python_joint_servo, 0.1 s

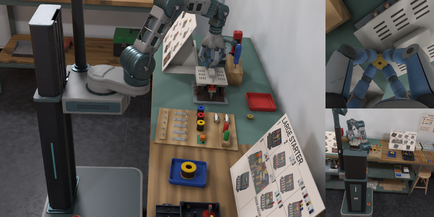R joints 27 -61 24 88 -1 68 -157, 553 156 127, -1 0 -100, -98 -19 1, 21, tips 0 -20 156, 20 0 156, 0 20 157, -20 0 157. Torso joints 579. Base. Camera 216 -1570 1017, 6 83 -55, 100 -3 6
arm.servo_j([0.477, -1.065, 0.425, 1.540, -0.012, 1.186, -2.733])
arm.gripper.move(0.021)
arm.move_thumb(0.000, -0.020, 0.156)
arm.move_index(0.020, 0.000, 0.156)
arm.move_middle(0.000, 0.020, 0.157)
arm.move_ring(-0.020, 0.000, 0.157)
torso.move(0.579)
base.move(0.000, 0.000, 0.000)

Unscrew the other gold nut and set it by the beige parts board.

arm.servo_j([0.476, -1.065, 0.423, 1.533, -0.008, 1.197, -2.801])
arm.gripper.move(0.006)
arm.move_thumb(0.000, -0.011, 0.152)
arm.move_index(0.005, 0.000, 0.149)
arm.move_middle(0.000, 0.005, 0.149)
arm.move_ring(-0.005, 0.000, 0.149)
